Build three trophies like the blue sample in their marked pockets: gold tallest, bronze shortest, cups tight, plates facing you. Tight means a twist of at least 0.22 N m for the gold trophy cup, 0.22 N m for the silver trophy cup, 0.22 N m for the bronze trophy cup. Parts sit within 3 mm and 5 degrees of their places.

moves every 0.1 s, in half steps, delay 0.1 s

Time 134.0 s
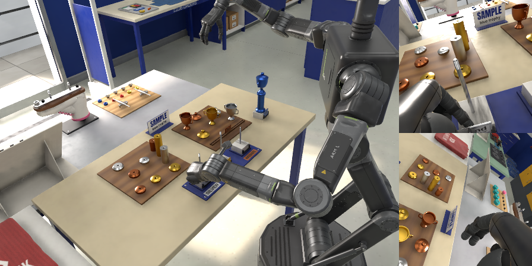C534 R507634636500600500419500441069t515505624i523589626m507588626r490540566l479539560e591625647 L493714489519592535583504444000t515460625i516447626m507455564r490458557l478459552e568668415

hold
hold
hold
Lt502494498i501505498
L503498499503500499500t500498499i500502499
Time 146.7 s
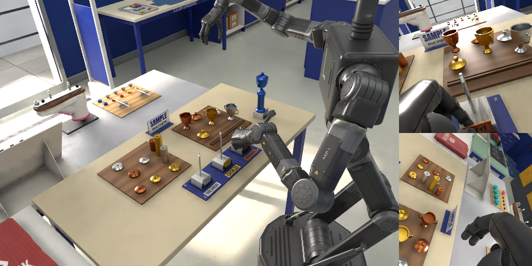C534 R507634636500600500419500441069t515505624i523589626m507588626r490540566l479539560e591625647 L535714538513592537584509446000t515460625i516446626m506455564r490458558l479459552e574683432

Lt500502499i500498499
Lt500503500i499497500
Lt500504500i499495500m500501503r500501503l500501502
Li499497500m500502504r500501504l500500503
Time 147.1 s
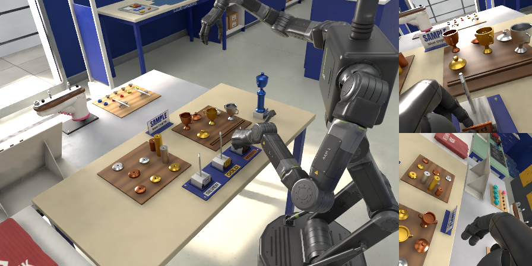C534 R507634636500600500419500441069t515505624i523589626m507588626r490540566l479539560e591625647 L535714538513592537584509446000t515462625i516444626m506455564r490458558l479459552e574683432

Li500498500m500502505l500501503
Lm500502504l500500503
Lm500501503r500500502
Lm500500502l500500502
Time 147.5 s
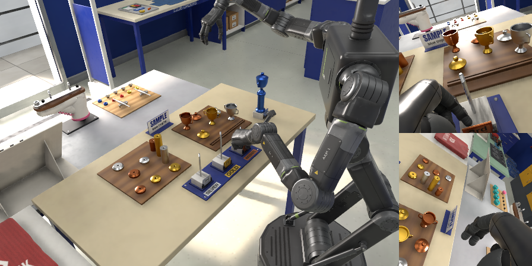C534 R507634636500600500419500441069t515505624i523589626m507588626r490540566l479539560e591625647 L535714538513592537584509446001t515465625i516441626m506458570r490459562l478460556e574683432

Lm500499502r500500502
Lr500500502l500500501
Lm500499502l500501501
L501494498r500500502
L501488498m500499502
L501470498r500501501l501500501
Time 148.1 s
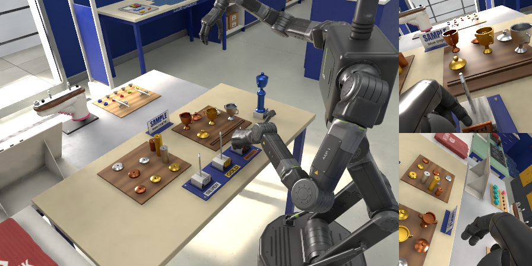C534 R507634636500600500419500441069t515505624i523589626m507588626r490540566l479539560e591625647 L535714538514592537584509446002t515465625i516441626m507457573r490459565l478460559e574683432

L502450496l501500501
L501424498
L501404498
L493394491
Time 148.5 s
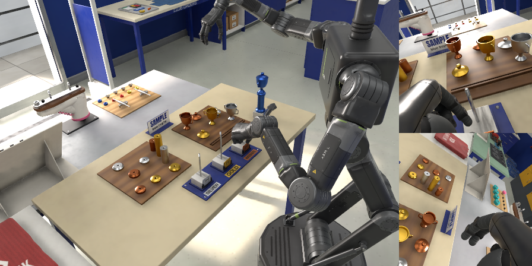C534 R507634636500600500419500441069t515505624i523589626m507588626r490540566l479539560e591625647 L535704538513592537584510446002t515465625i516441626m507456574r490460566l479461560e571681432

L483394478
L461412453501500498500
L437434428
L422460408e487438425
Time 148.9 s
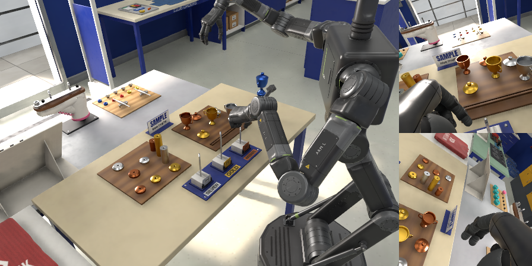C534 R507634637500600500419500441069t515505624i523589626m507588626r490540566l479539560e591625647 L531684534513592537584509446002t515465625i516441626m507456575r490460566l479461560e562675431

L416478401
L412490399
L412492401
L414494402
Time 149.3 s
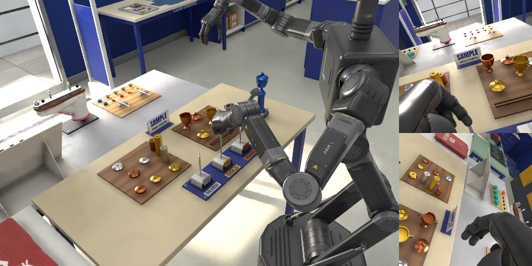C534 R507634636500600500419500441069t515505624i523589626m507588626r490540566l479539560e591625647 L514679514514592537584509446002t515465625i516441626m507456575r490460566l479461560e561663416

L414494400
L425494411
L441494429
L465496459
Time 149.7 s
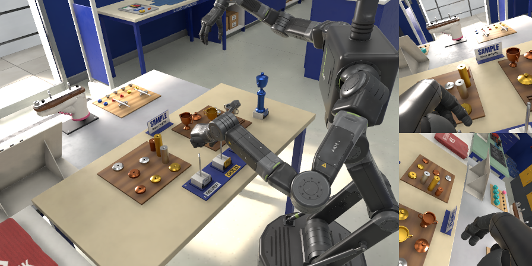C534 R507634636500600500419500441069t515505624i523589626m507588626r490540566l479539560e591625647 L496678495514592537584509446002t515465625i516441626m507456575r490460566l479461560e563655409

L486498483
hold
L504498500
hold
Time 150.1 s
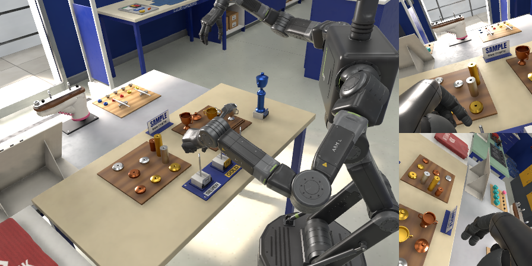C534 R507634636500600500419500441069t515505624i523589626m507588626r490540566l479539560e591625647 L491677489514592538584509446002t515465625i516441626m507456575r490460566l479461560e562654408

B500501497
B501504488
B502509476
B503514464
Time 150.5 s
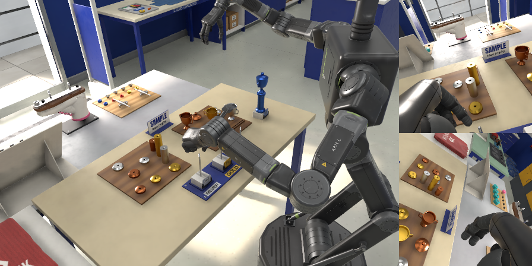C534 R509634637500600500418500442069t515505624i523589626m507588626r490540566l479539560e592625647 L491677491514592537583509445002t515465625i516441626m507456575r490460566l479461560e561654408

B503517453
B504520443
B505524434
B506527427
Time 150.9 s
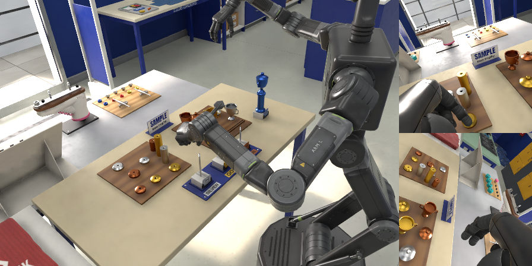C534 R522634644500600500412500453069t515505624i523589626m507588626r490540566l479539560e606625643 L486677501519592535576509435002t515465625i516441626m507456575r490460566l479461560e545654410

B507528422
B508529420
B508529419
B507529418
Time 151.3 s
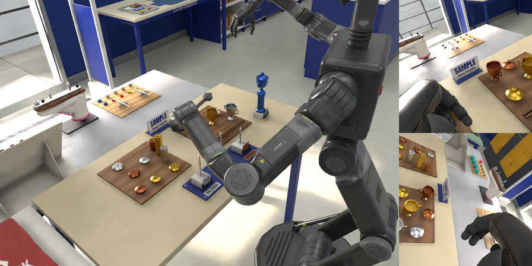C534 R547634652500600500404500474069t515505624i523589626m507588626r490540566l479539560e629625632 L481677520526592530560509420002t515465625i516441626m507456575r490460566l479461560e518654419

B506528422
B506527426
B506524433
B505521440
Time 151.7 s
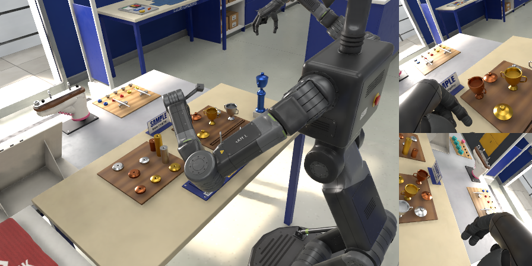C534 R574634654500600500400500496069t515505624i523589626m507588626r490540566l479539560e650625616 L480677540532592523540509409002t515465625i516441626m507456575r490460566l479461560e493654433

B504518450
B503515461
B502510473
B501505485
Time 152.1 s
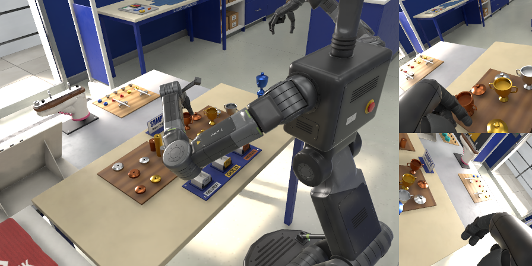C534 R591634652500600500401500511069t515505624i523589626m507588626r490540566l479539560e661625604 L481678554536592518526509404002t515465625i516441626m507456575r490460566l479461560e479654446

hold
hold
hold
hold
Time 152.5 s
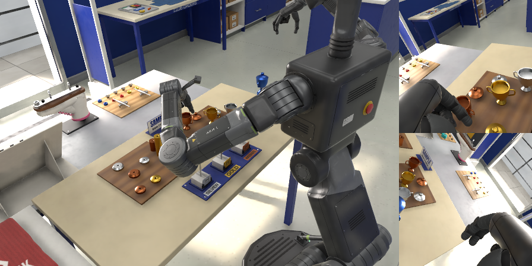C534 R595634651500600500401500514069t515505624i523589626m507588626r490540566l479539560e663625601 L482677556536592517523509403002t515465625i516441626m507456575r490460566l479461560e477654449

hold
hold
Lt500505501i499493502
Lt500519502i499478502
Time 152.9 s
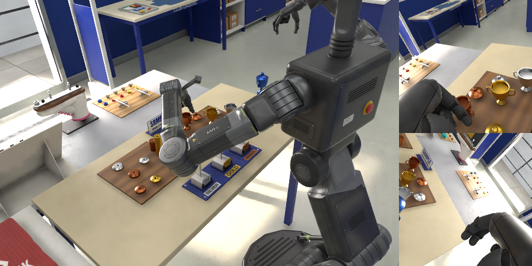C534 R595634651500600500401500514069t515505624i523589626m507588626r490540566l479539560e663625601 L482677556536592517523509403002t515465625i516441626m507456575r490460566l479461560e477654449

Lt500535501i499464500
Lt500539497i500463496
Lt500529496i500475496
hold
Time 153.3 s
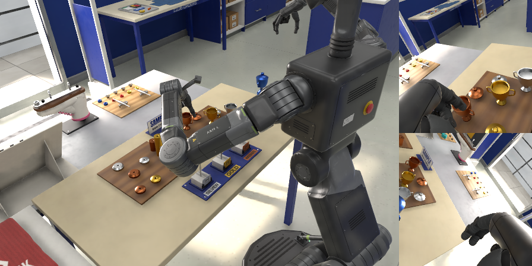C534 R595634651500600500401500514069t515505624i523589626m507588626r490540566l479539560e663625601 L482677556536592517523509403051t515497626i515406627m507456575r490460566l479461560e477654449

hold
hold
hold
L481508490500490500500t500498501i500507502
L459518478498478499500t500492501i500513501
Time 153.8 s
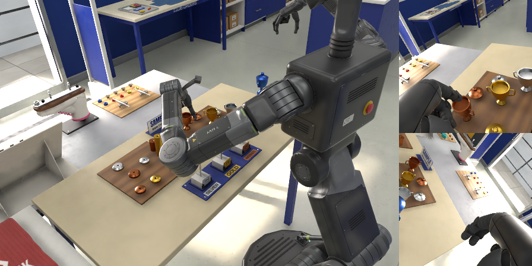C534 R595634651500600500401500514069t515505624i523589626m507588626r490540566l479539560e663625601 L482677556536592517523509403072t515512623i515395624m507456575r490460566l479461560e477654449

L434532467498464499500t500489501i500515499
L417540460498456499500t500487501i500511495
L404548455497450501500i500509489
L402548454497448501500i500505492
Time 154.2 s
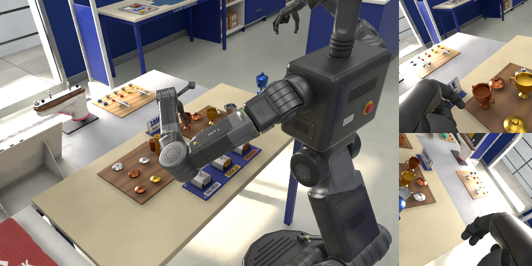C534 R595634651500600500401500514069t515505624i523589626m507588626r490540566l479539560e663625601 L469684551532592524545508411053t515502625i515412623m507456575r490460566l479461560e478654441

L403548456498446499500t500499497i500504492
L403548456496446498500t500495493i500502495
L403548456496448498500t500492490
L403548456498448499500t500496493
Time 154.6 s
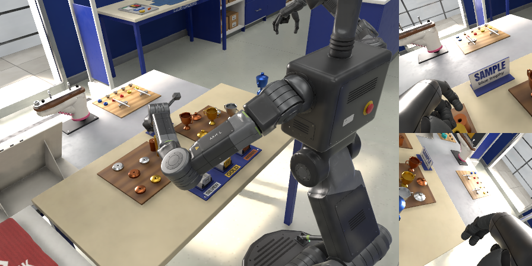C534 R595634651500600500401500514069t515505624i523589626m507588626r490540566l479539560e663625601 L449694543522592532575505434042t515495623i515419612m507456575r490460566l479461560e480655435

L401550456498446499500t500497492
L404548459499446497500t500498499i500502500
L404548459499446497500t500496501i500505500m500500497r500499498l500500498
L404546459499448497500t500499497i500500501m499500500r499500500l500501500
